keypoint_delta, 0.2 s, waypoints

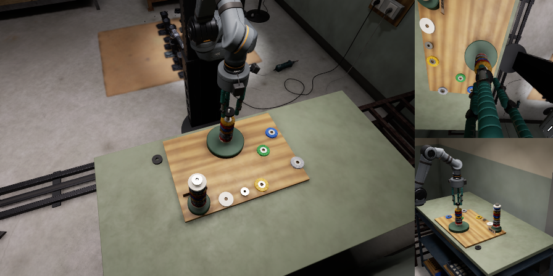R 85 671 578, 1 100 0, -95 1 30, 44. Base. Camera 914, 0 83 56, 100 0 0

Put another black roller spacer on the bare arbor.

R500505500495500502505500498
